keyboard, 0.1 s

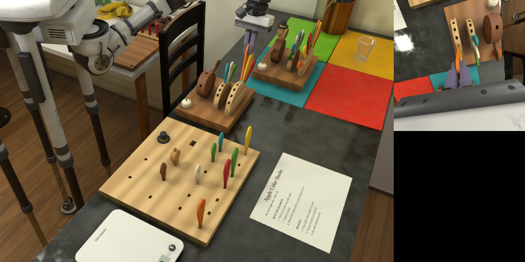R 179 624 1061, -10 98 -18, -88 0 48, 5. Base. Camera 844, 1 68 73, 100 -2 0

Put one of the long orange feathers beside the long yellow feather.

> a1 f1 x5
